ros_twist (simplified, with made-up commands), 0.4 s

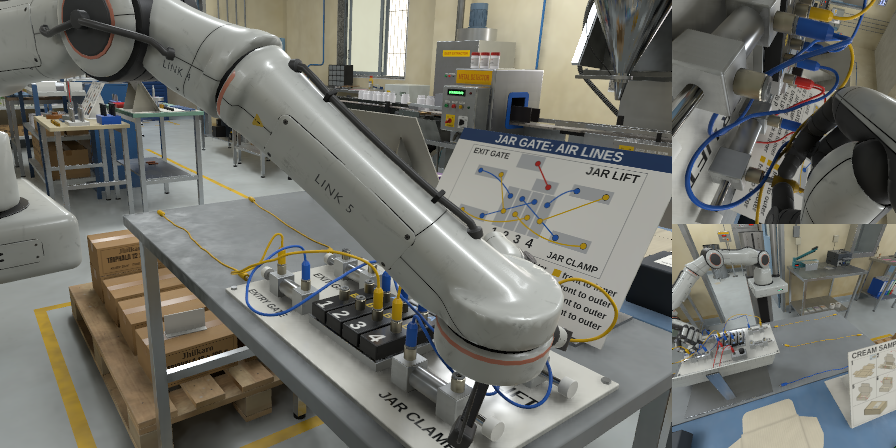R 580 -568 83, 88 -19 -44, 23 97 5, 0, tips 24 51 155, 26 77 157, 9 64 89, -14 61 79, -31 59 72. Base. Camera -2 -849 390, 63 72 -29, 76 -65 2

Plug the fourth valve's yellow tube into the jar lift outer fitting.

twist: {linear: {x: -0.001, y: -0.001, z: -0.003}, angular: {x: 0.00, y: 0.00, z: 0.00}}
gripper: {position: 0.000}
thumb: {thumb_x: 0.001, thumb_y: 0.005, thumb_z: -0.004}
index: {index_x: 0.001, index_y: -0.004, index_z: -0.004}
middle: {middle_x: 0.000, middle_y: 0.000, middle_z: 0.000}
ring: {ring_x: 0.000, ring_y: 0.000, ring_z: 0.000}
little: {little_x: 0.000, little_y: 0.000, little_z: 0.000}
cmd_vel: {linear: {x: 0.000, y: 0.000}, angular: {z: 0.000}}
